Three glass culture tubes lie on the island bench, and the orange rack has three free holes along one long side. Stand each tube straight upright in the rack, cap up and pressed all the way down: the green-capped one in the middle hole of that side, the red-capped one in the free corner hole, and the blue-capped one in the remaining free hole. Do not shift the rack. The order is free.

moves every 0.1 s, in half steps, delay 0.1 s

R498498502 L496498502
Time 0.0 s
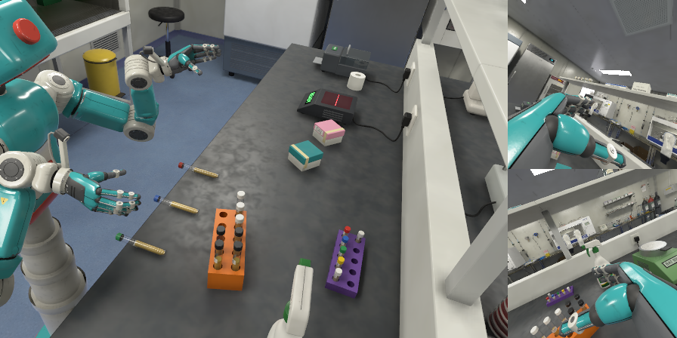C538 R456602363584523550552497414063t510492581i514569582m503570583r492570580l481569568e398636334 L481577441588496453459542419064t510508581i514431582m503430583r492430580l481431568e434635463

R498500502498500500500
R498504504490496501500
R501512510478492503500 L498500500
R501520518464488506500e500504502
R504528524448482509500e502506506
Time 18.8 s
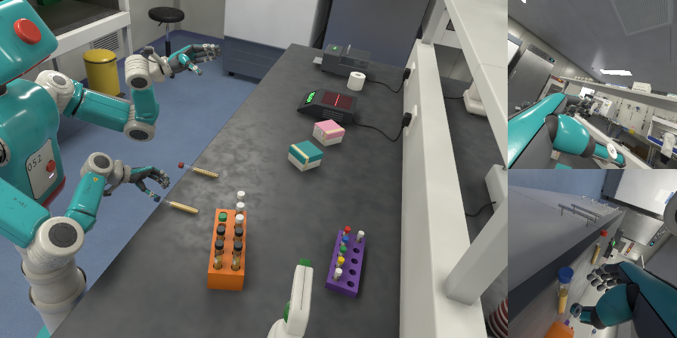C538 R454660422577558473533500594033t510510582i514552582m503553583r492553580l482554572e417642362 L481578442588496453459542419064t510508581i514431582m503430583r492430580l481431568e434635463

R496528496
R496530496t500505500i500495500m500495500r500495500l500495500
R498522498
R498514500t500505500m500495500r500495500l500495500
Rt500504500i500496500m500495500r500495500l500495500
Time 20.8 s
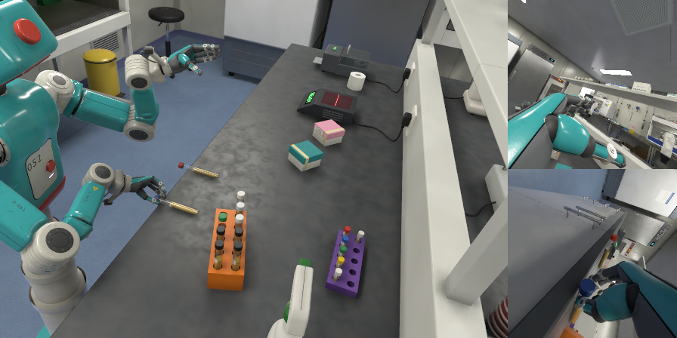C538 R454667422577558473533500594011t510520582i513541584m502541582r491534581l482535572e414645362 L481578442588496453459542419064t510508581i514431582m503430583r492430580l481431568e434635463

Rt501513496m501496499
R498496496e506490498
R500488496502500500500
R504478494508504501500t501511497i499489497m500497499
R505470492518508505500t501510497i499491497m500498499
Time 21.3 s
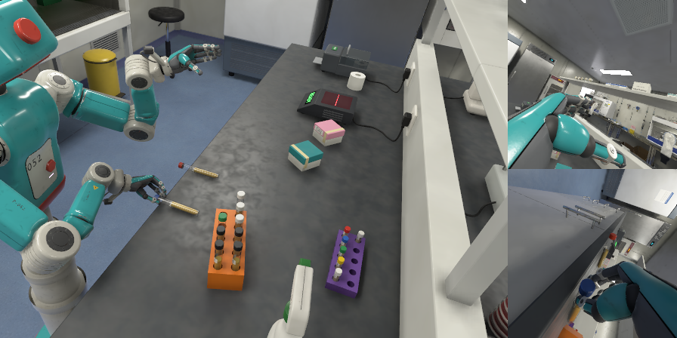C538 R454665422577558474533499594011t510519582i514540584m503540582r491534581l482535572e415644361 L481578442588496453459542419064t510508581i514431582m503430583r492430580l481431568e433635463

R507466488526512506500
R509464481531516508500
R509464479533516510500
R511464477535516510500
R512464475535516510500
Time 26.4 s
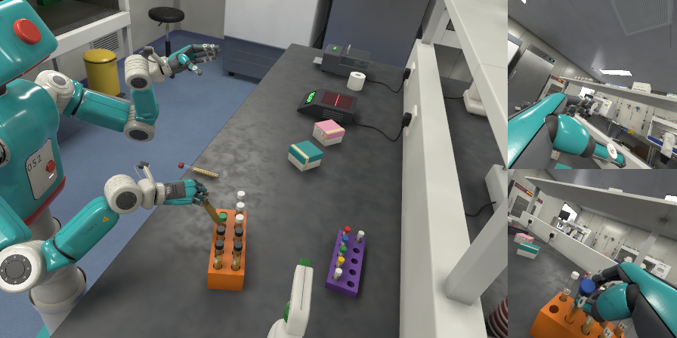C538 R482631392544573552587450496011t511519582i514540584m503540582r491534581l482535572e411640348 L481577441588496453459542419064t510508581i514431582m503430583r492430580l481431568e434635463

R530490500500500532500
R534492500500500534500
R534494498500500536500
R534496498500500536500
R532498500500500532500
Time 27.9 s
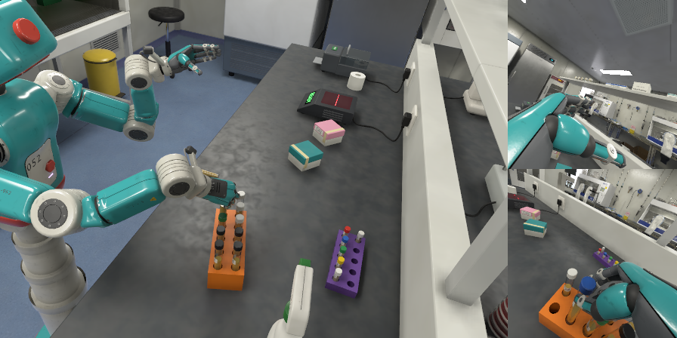C538 R496630392506585553600495496010t512520582i514540584m503540581r491534581l482535572e426620362 L481578442588496453459542419064t510508581i514431582m503430583r492430580l481431568e434635463

R496504498t498510497i500491497m500497499
R496500498t499503499i500497499m500499500
R496496498t500499500i500501500m500501500r500501500l500501500
R496494498498502498500t500497500i499503500m500504500r500504500l500504500
R494484500492502493500t500496500i499505500m500506500r500506500l500505500
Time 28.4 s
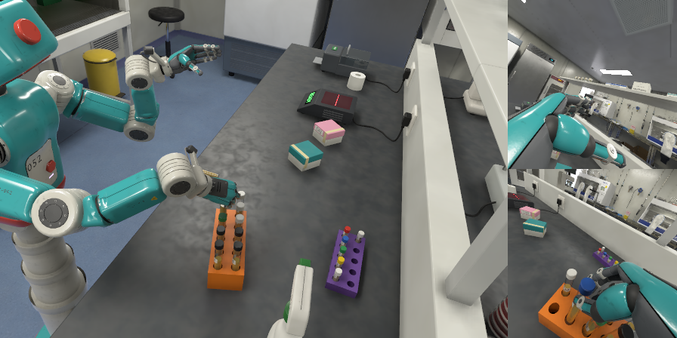C538 R496630392506585553600495496013t512518582i514542584m503540581r491534580l482536572e426619362 L481578441588497453459542419064t510508581i514431582m503430583r492430580l481431568e434635463

R492472501483504487500t499494500i500508499m500506501r500512500l500512500
R490464503477504485500t498497500i500506499m500504501r500509500l500511500
R488466505475504486500i500503499m500503501r500508500
R485474509475504484500
R479482513477504483500
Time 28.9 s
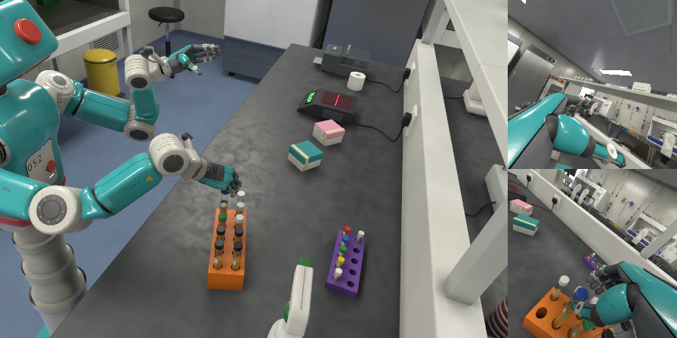C538 R495623392517591537598483495025t510513582i513549582m503548583r491547581l482549572e426617361 L481577442588496453459542419064t510508581i514431582m503430583r492430580l481431568e434635463

R475492516477504485500i500499500
R475500514481502487500
R481510509490500493500
R488516505496500498500
R494524500e498506496
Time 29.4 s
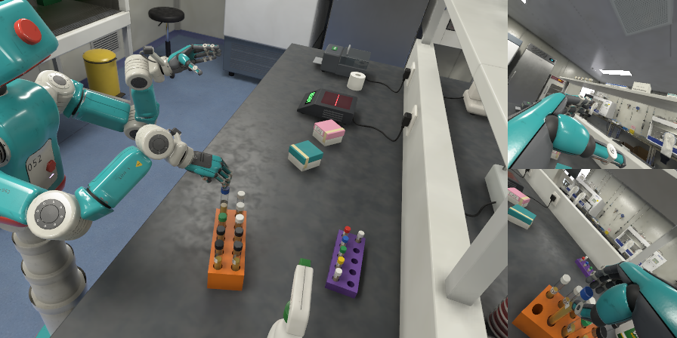C538 R491623395528594522596473496025t510513582i513548582m503548583r491549581l482550572e425619359 L481577442588496453459542419064t510508581i514431582m503430583r492430580l481431568e434635463

R496530500
R496538498500500500500
R500548498
R502550498
R502548498m500497501r500497500
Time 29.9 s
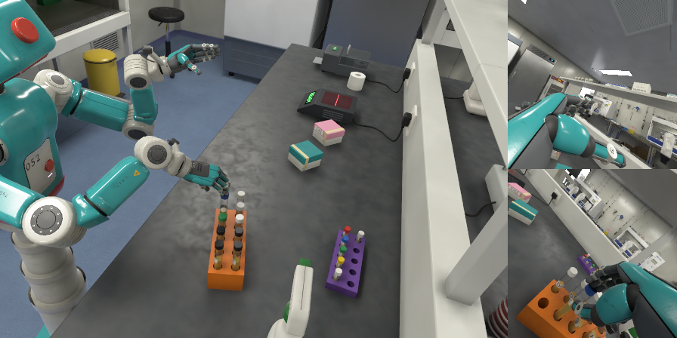C538 R490630395529593521596471496026t510513582i513548582m503550582r492551580l482550572e424623358 L481577442588496453459542419064t510508581i514431582m503430583r492430580l481431568e433635463

R500542500
R498536500m499497501r500496500
R496530500m499497501
R498526500
Rr500497501
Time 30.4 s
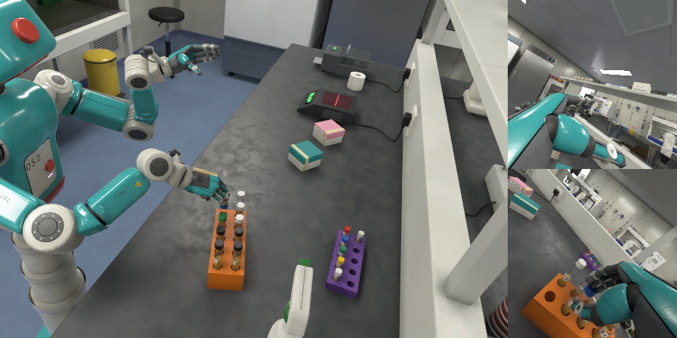C538 R491636395530593521595470496026t510513582i513548582m503549582r492550580l482550572e423627357 L481577442588496453459542419064t510508581i514431582m503430583r492430580l481431568e433635463

Rm499497502
R500520500r500496501
hold
R500518500m499497502 Lt500495501i500504501m500506500r500506500l500504502
R498502500 Lt500488501i500512501m500512500r500512500l500509504
R496482498 Lt500487500i500513500m500512500r500512500
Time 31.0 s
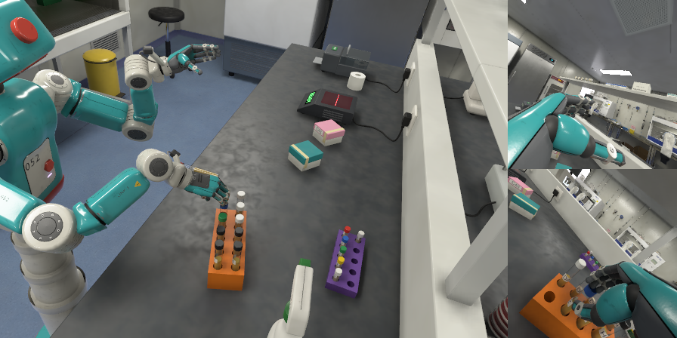C538 R491636395530593520595470496025t510513582i513548582m503548582r492549580l482550572e423627358 L481578442588496453459542419061t510505582i514434583m503434583r492434580l481434569e434635463

R488468495502502504500m499498502 Lt500490500i500510500m500511500r500511500l500508502
R469458488502504502500m500501500r500501500 Lt500497500i500503500m500505500r500505500l500507501
R444460476500506500500m501502499r500502500 Lt500498500i500501500m500501500r500504500
R424466465500508500500r500502500 Lt501486498i500507499m500502499
R413476457500508500500 Lt500497500i500503500m500502500
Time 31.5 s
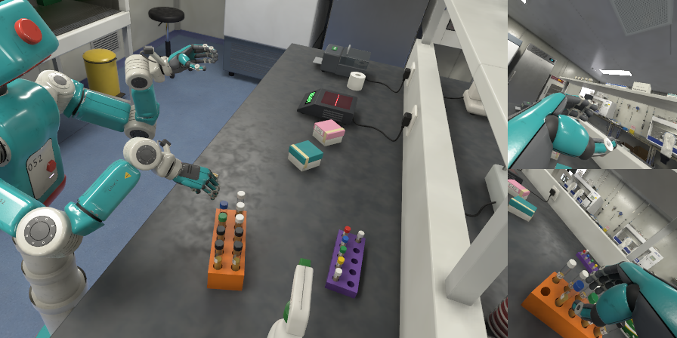C538 R484628392529594520596472493025t510513582i513548582m503547583r492547581l482550572e422624354 L481577442588496453459542419037t510493582i514446583m503445583r492446580l481445572e434635463

R411484456500508500500 Lt501485497i500509499m500506499
R417488457500508500500 Lt499505500i500498500m500501500
R428490465500508502500e465496456
R446492475500506502500
R467494486
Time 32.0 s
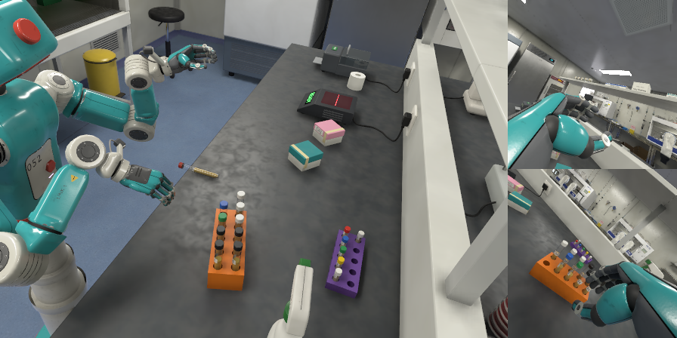C538 R463624381530594518595472486025t510513582i513548582m503548583r492548581l482550572e412626340 L481577441588496453459542419030t510489582i514448583m503448582r492447580l481446572e434635463

R484498493500502500500
hold
hold
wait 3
L494498502
hold
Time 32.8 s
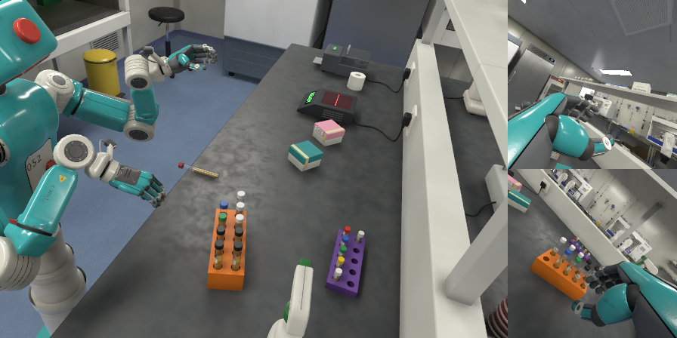C538 R460624380530594518595472485025t510513582i513548582m503548583r492548581l482550572e410625337 L481577441588496453459542419033t509491582i514448583m503448582r492447580l481446572e433635463

L494498500
L496498500
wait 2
L498502500502500502500
L502510500508500505500
L506520502517500509500e494508504
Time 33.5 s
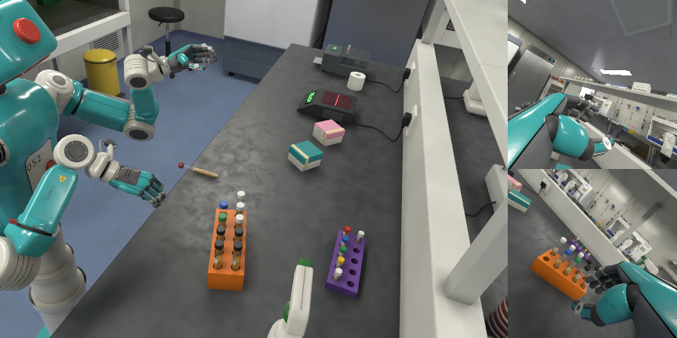C538 R460624380530594518595472485025t510513582i513548582m503548583r492548581l482550572e410625338 L481577441588497453459542419033t509491582i514448583m503448582r492447580l481446572e433635463

L510532501527500514500e492514505
L514546501535502520500e489516511
L516558503544504525500e487516513
L516568505552508529500e483518513
L514576507558512530500e481520515
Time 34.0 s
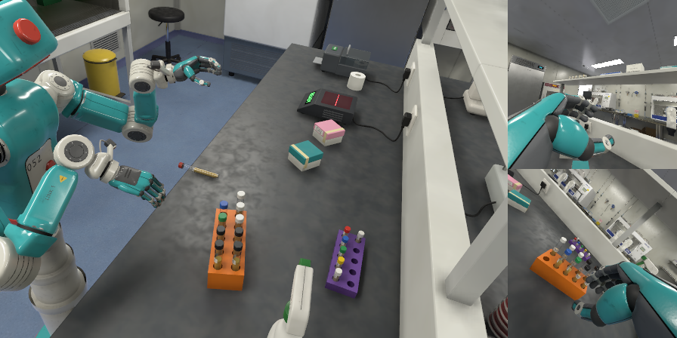C538 R460624380530594518595472485025t510513582i513548582m503548583r492548581l482550572e410625338 L484588442586523455450556433033t509491582i514448583m503448582r492447580l481446572e431638466

L510584507564516530500e477520520
L505590510570522530500e473522522
L497594514574530527500e471522524
L489594517576538525500e470520526
L481592517575544519500e468518526
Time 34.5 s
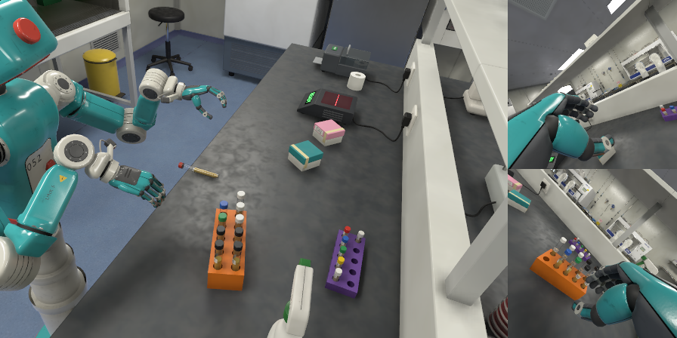C538 R460624380530594518595472485025t510513582i513548582m503548583r492548581l482550572e410625338 L487612444567567469426565483033t509491582i514448583m503448582r492447580l481446572e424644471

L475590520573548515500e466516526
L471584520569554510500e464514526
L467576522564560504500e464510526
L463568522560562498500e463506524
L461558521554564493500e465504524
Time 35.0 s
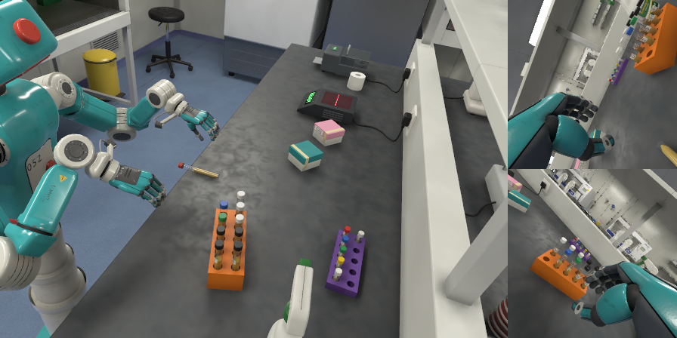C538 R460624380530594518595472485025t510513582i513548582m503548583r492548581l482550572e410625338 L480636450550586494429545555033t509491582i514448583m503448582r492447580l481446572e414648479

L461548519545564487500e467500524
L463540518539562481500e467498524
L465530516533560478500e469496522
L467522514526556474500e473494520
L471516512522550473500e477494518
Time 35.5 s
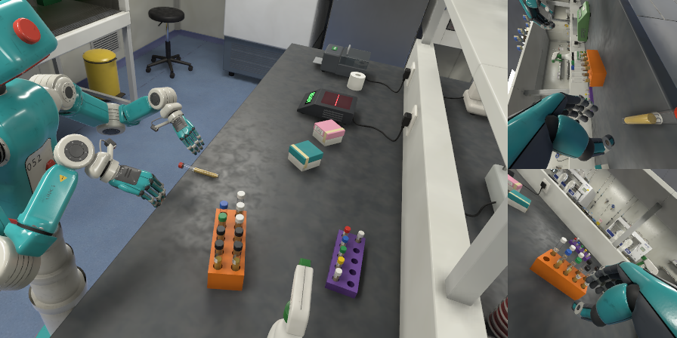C538 R460624380530594517595472485025t510513582i513548582m503548583r492548581l482550572e410625338 L471648456559580497478520596033t509491582i514448583m503448582r492447580l481446572e404649486

L475510510518544473500e479492515
L476506508514540473500e483492515
L480502507510534475500e485492513
L484500507507526478500e489494511
L486498505505520482500e490494507
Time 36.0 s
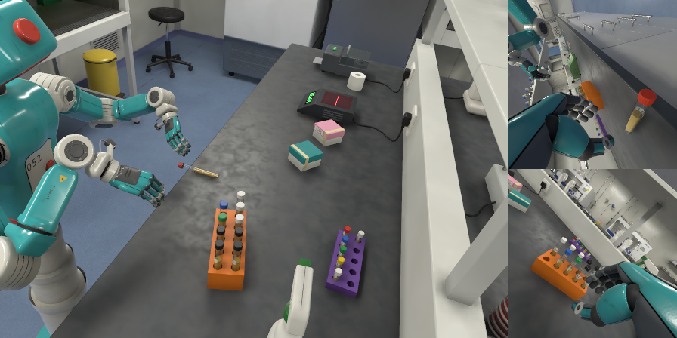C538 R460624380530594517595472485025t510513582i513548582m503548583r492548581l482550572e410625338 L465651458573566482520505598033t509491582i514448583m503448582r492447580l481446572e398647490

L488498501503516486500e494496504
L492496501501510490500e498496504
hold
hold
hold
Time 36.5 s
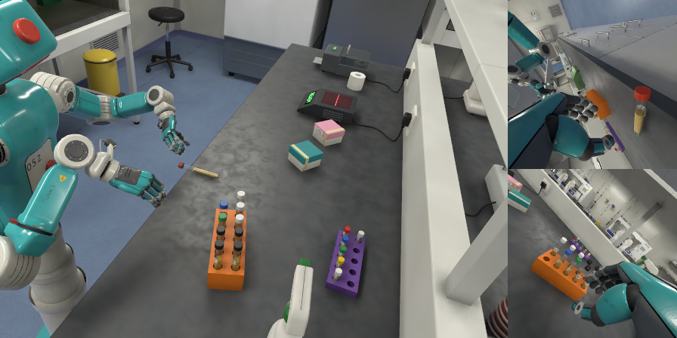C538 R460624380530594517595472485025t510513582i513548582m503548583r492548581l482550572e410625338 L464650459578557474532500595033t509491582i514448583m503448582r492447580l481446572e396646492

hold
hold
L496498496
hold
L498500498
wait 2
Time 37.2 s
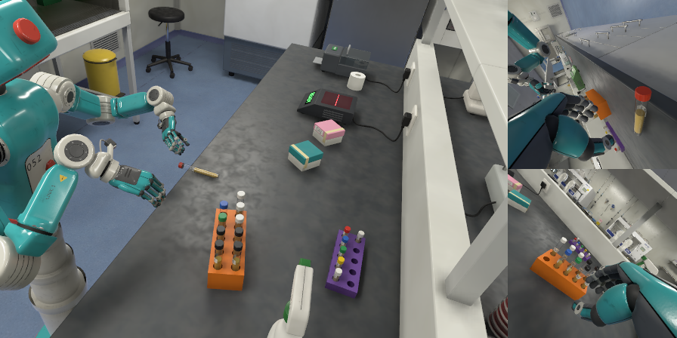C538 R460624380530594517595472485025t510513582i513548582m503548583r492548581l482550572e410625338 L464651459578557474532500595033t509491582i514448583m503448582r492447580l481446572e396646491

L498506500
L498514500500502500500
L498526502500506500500
L498536504500508500500
L498532504500508500500
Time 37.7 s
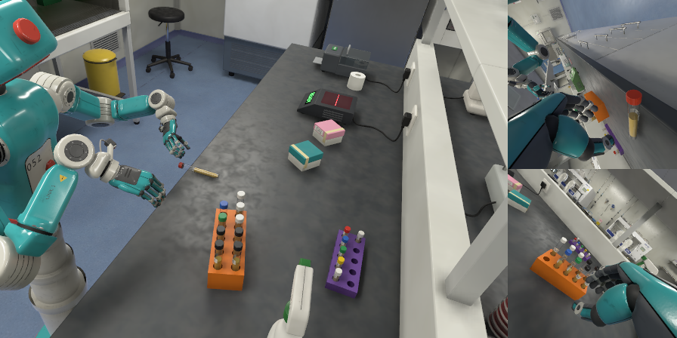C538 R460624380530594517595472485025t510513582i513548582m503548583r492548581l482550572e410625338 L464655459577557472534501594033t509491582i514448583m503448582r492447580l481446572e396647491

L498520502
L498508502
L498502500
hold
hold
hold
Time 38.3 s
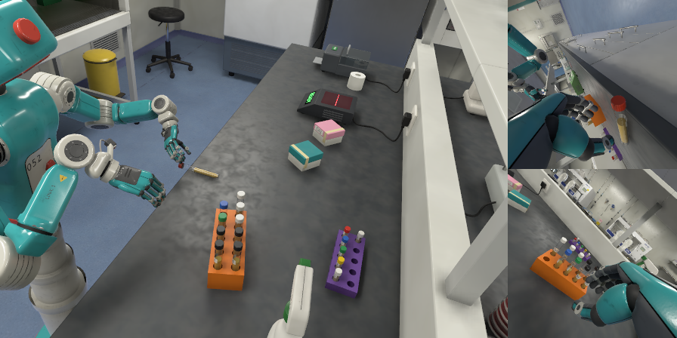C538 R460624380530594517595472485025t510513582i513548582m503548583r492548581l482550572e410625338 L464659460576558469537501593033t509491582i514448583m503448582r492447580l481446572e396648490

L496508498
L496518496502498500500
L496528496
L496532496t500495500i500505500m500504500r500505500l501505500
L498526498
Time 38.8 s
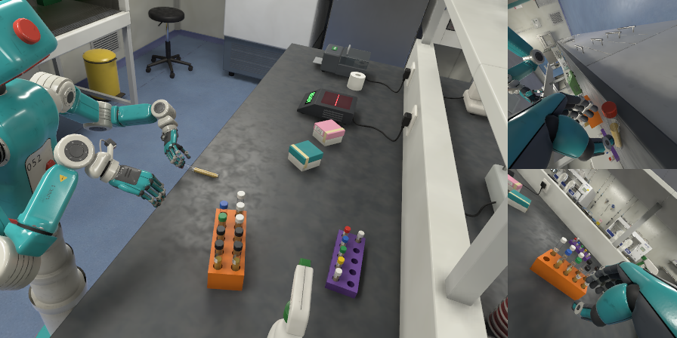C538 R460624380530594517595472485025t510513582i513548582m503548583r492548581l482550572e410625338 L464663459576558471536500593033t509491582i514448583m503448582r492447580l481446572e395649489

L498518498500498498500i500505500m500504500r500505500l500505500
Lt500496500i500505500m500504500r500505500l500505500
L496502500500500500500i500505500m500504500r500505500l500505500
Lt500497500i500505500m500504500r500505500l500505500
Lt500496500i500505500m500504500r500505500l500505500
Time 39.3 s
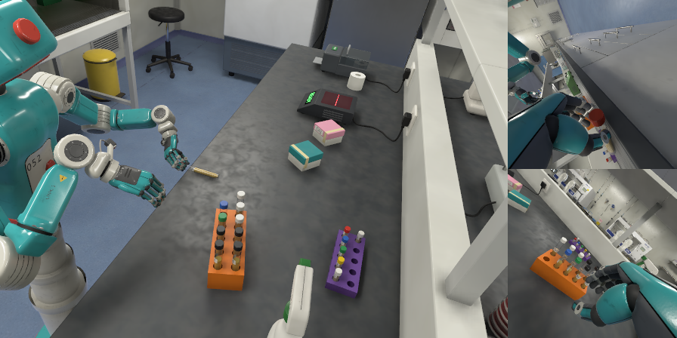C538 R460624380530594517595472485025t510513582i513548582m503548583r492548581l482550572e410625338 L464667459577557471536500593019t510484582i514456583m503455582r492456580l482455572e394651487

L498498498i500505500m500504500r500505500l500505500
Lt500496500i500506500m500504500r500506500l500505500
Lt500501500i500500499m500504500r500506500l500505500
Li500500499m500504500r500506500l500505500
Lm500505500l500505500
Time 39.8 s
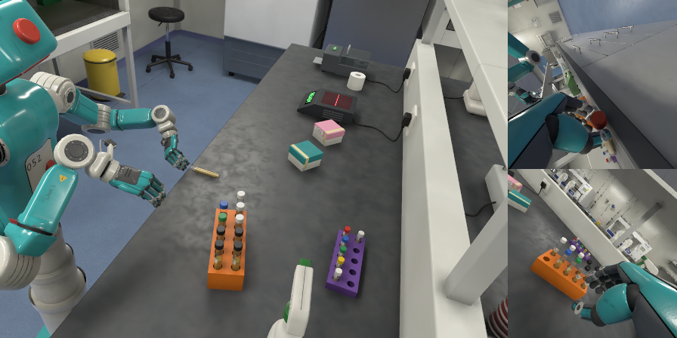C538 R460624380530594517595472485025t510513582i513548582m503548583r492548581l482550572e410625338 L464667459577557471536500593014t509484582i514460583m503461583r492465581l482463572e394651487

Lt501492498i500505499m500500499r500501500l500502500
Lt501485496i500508498m500500499
Lt501490498i500505499m500499499
Lt501491498i499506498m500502499
L498490498t501490498i499508498m500504499
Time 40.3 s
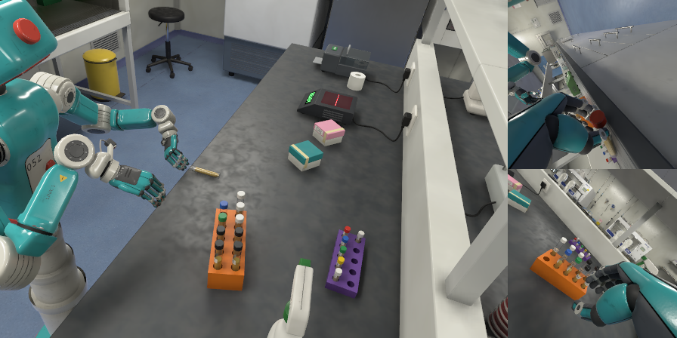C538 R460624380530594517595472485025t510513582i513548582m503548583r492548581l482550572e410625338 L464667459577557471536500593012t509481582i515460583m503460583r492467581l482465572e394651487

L500480494498498502500
L503470488491492509500i499508497
L505464484485486515500
L504462476481482519500
L504462468479480521500
